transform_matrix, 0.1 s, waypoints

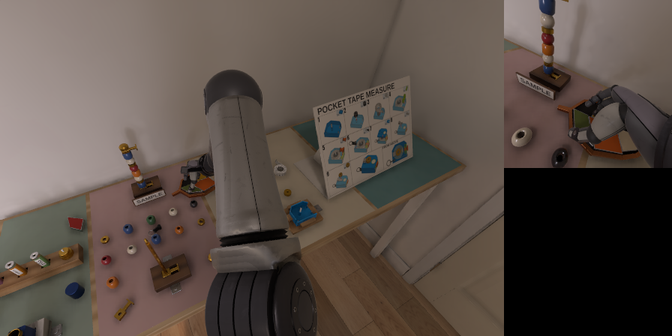R 372 -550 47, 37 31 -88, 57 -82 -5, 32, tips 13 9 104, 13 70 106, 5 37 62, -8 34 55. Base. Head -79 46. Camera 66 -83 654, 14 -68 -72, -98 -20 0
matrix: 0.733 0.573 0.366 0.372 0.482 -0.818 0.315 -0.550 0.480 -0.054 -0.876 0.047; gripper: 0.032; thumb: 0.013 0.009 0.104; index: 0.013 0.070 0.106; middle: 0.005 0.037 0.062; ring: -0.008 0.034 0.055
base: 0.000 0.000 0.000
head: -1.371 0.798

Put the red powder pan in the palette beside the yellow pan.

matrix: 0.738 0.566 0.367 0.394 0.476 -0.823 0.311 -0.505 0.478 -0.054 -0.877 0.107; thumb: 0.013 0.008 0.104; ring: -0.008 0.033 0.055
head: -1.367 0.798
